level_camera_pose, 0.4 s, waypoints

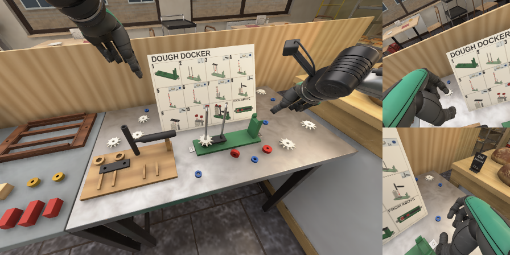R 269 275 372, -29 90 32, 76 2 65, 18, tips 17 24 107, 17 70 107, 6 44 74, -10 40 66, -22 39 60. L -144 129 359, 24 97 10, 37 0 -93, 17, tips 15 -25 124, 15 -70 126, 6 -43 74, -10 -40 66, -21 -39 59. Base. Head 8 28. Camera 411, -3 69 72, 100 4 0
R567569343471590532576502565018t500500500i500500500m500500500r500500500l500500500 L464532340524597510537500407017t500500500i500500500m500500500r500500500l500500500 B500500500 E500500

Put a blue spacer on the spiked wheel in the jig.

R575595360472590532578501563018t501499499i500499500 Lt500501500r500500499
